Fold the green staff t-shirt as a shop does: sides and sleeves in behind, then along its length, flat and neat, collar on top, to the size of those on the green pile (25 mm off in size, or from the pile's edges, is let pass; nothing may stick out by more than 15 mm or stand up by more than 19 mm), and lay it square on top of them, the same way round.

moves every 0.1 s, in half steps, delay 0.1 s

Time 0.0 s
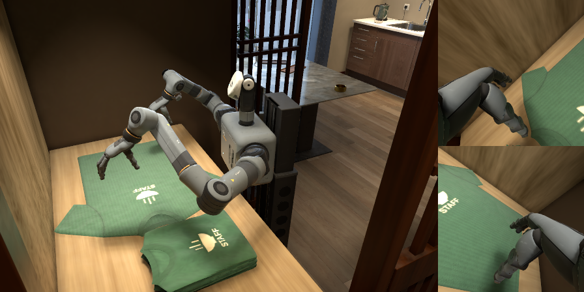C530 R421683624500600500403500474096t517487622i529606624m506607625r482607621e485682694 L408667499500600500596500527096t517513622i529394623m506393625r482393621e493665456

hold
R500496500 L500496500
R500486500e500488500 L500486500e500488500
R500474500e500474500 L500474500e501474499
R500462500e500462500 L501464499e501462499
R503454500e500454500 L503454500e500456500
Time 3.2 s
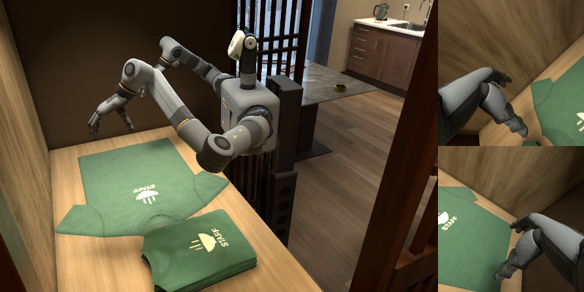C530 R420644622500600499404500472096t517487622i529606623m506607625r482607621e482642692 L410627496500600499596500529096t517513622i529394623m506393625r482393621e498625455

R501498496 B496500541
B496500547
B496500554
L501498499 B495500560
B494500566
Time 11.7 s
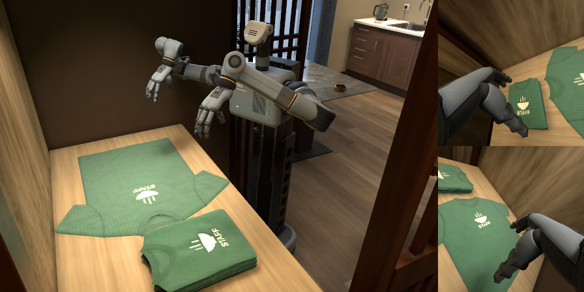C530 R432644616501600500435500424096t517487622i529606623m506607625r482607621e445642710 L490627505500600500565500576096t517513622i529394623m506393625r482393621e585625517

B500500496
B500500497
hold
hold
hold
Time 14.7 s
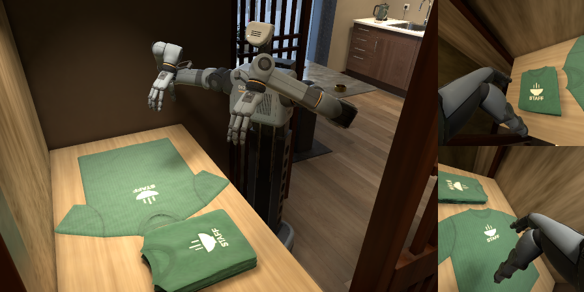C530 R440644587501600500454500411096t517487622i529606623m506607625r482607621e432642681 L524627492501600500545500589096t517513622i529394623m506393625r482393621e613625526

L503500500 B502500578
B502500579
R501500499 B503500579
B503500579
B502500575
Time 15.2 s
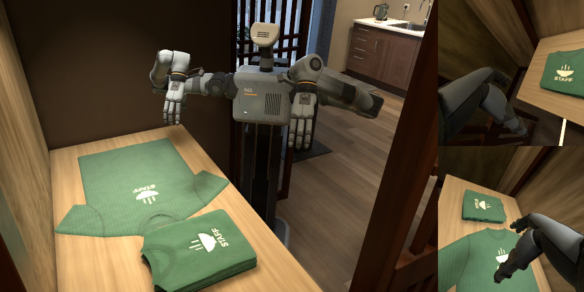C530 R461644554501600500482500402096t517487622i529606623m506607625r482607621e425642642 L569628488500600500517500598096t517513622i529394623m506393625r482393621e644625547

B502500571
B502500565
B502500560
R499500501 L497500500 B502500551
B501500541
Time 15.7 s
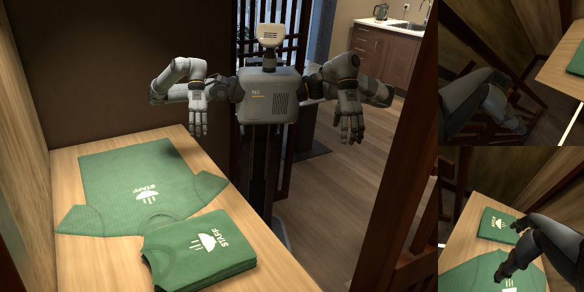C530 R482644534500600500504500400096t517487622i529606623m506607625r482607621e427642615 L602627494500600500495500600096t517513622i529394623m506393625r482393621e661625566

B501500530
R497500503 L496498502 B501500520
B501500510
R496500502 L496500499 B506500502
B520500499
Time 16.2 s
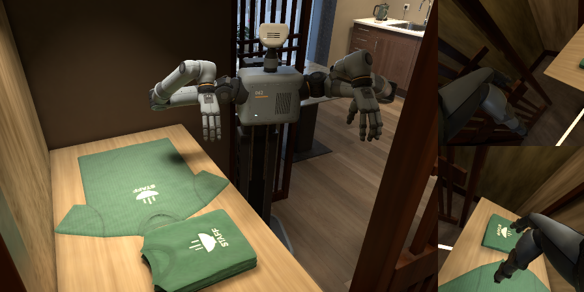C530 R491643528500600500513500401096t517487622i529606623m506607625r482607621e430642601 L613627498500600500487500599096t517513622i529394623m506393625r482393621e668625577

B535500499
B544500500
B543500501
B534500501
B518500501
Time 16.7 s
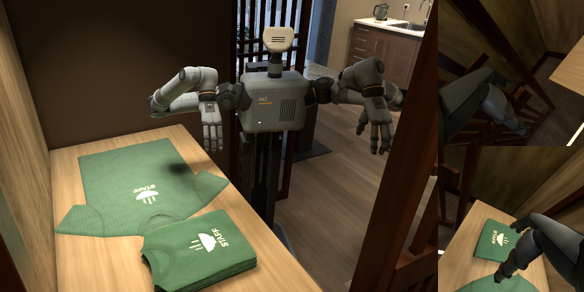C530 R494645505500600501513501401096t517487622i529606623m506607625r482607621e433642581 L616629474500600501487499599096t517513622i529394623m506393625r482393621e670625556

hold
hold
hold
hold
hold
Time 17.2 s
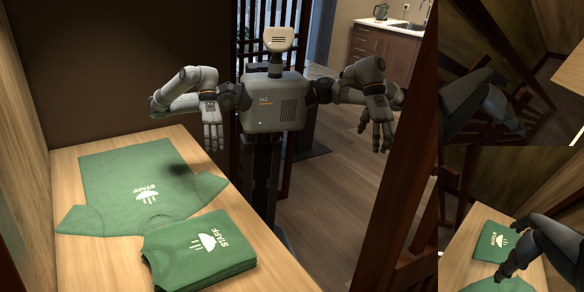C530 R493643509501600499513499401096t517487622i529606623m506607625r482607621e433642579 L615626479501600499487501599096t517513622i529394623m506393625r482393621e670625555

hold
hold
hold
hold
hold
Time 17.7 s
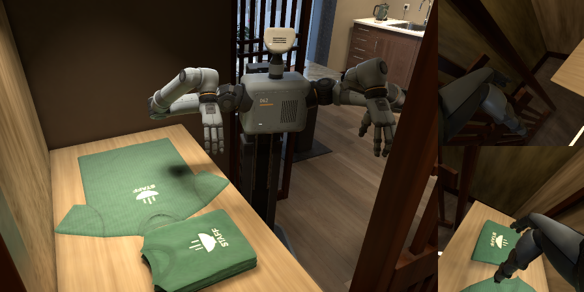C530 R494643507501600500513500401096t517487622i529606623m506607625r482607621e433642579 L616627476501600500487500599096t517513622i529394623m506393625r482393621e670625554

R503502494501500499500
R511504494501500493500
R523504499501500484500
R536504506505502474500e499506504
R548502507507502463500e499506507
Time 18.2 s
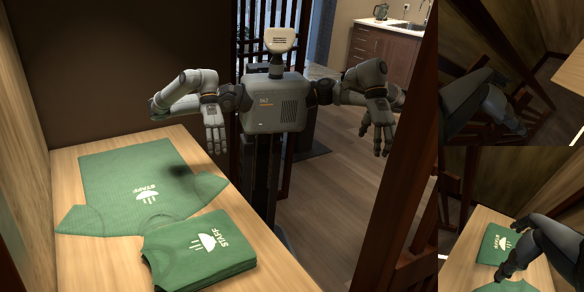C530 R499644507512599502512501401096t517487622i529606623m506607625r482607621e433643579 L616628476501600500487500599096t517513622i529394623m506393625r482393621e670625555

R560500507510504452500e503518503
R571494506514506442500e503526503
R578482508521510431500e503524503
R579468509529512420500e502524510
R574452509538516410500e503530511
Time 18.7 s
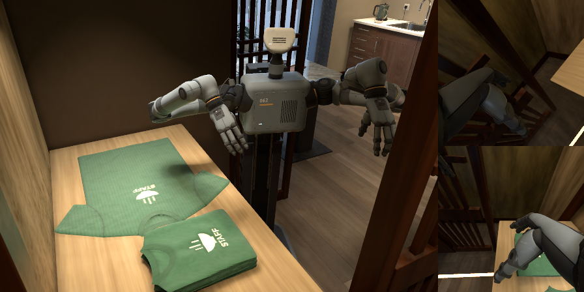C530 R518641509558580512508509401096t517487622i529606623m506607625r482607621e433647580 L616628476501600500487500599096t517513622i529394623m506393625r482393621e670625555

R562436504548520402500e505536513
R546422492559524394500e506540514
R520414473572526389500e507540513
R490416452583528383500e509542517
R458428430595528378500e510542518
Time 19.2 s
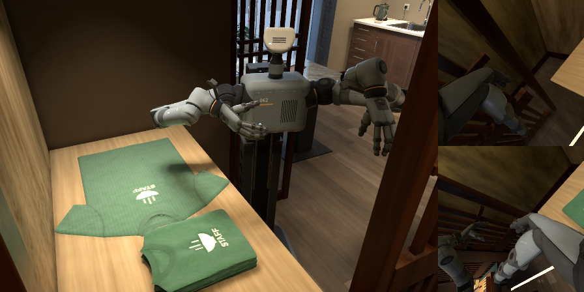C530 R531618506598489514517551416096t517487622i529606623m506607625r482607621e435655583 L616628476501600500487500599096t517513622i529394623m506393625r482393621e670625555

R427454409605528374500e513542518
R401490393611528371500e513544524
R382528386612526369500e516544521 L500500500
R371558389612524364500e519544515
R376576405605522363500
